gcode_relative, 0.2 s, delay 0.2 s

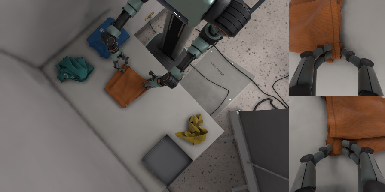R 370 -80 26, 15 54 -83, 98 0 18, 24, tips 0 -21 146, 12 20 146, -12 20 146. L 350 100 24, 27 -47 -84, -95 0 -31, 23, tips 0 21 145, 12 -20 147, -12 -20 147. Base. Camera 534 230 1322, -8 -7 -99, -65 76 0

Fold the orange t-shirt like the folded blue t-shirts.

T1 G91 G1 X-12.6 Y0.6 Z-0.7 A0.0 B0.0 C0.0 S25.5
T1 M100 (middle) 0.0 1.1 0.0
T2 G91 G1 X-12.8 Y-0.5 Z-1.4 A0.0 B0.0 C0.0 S24.5
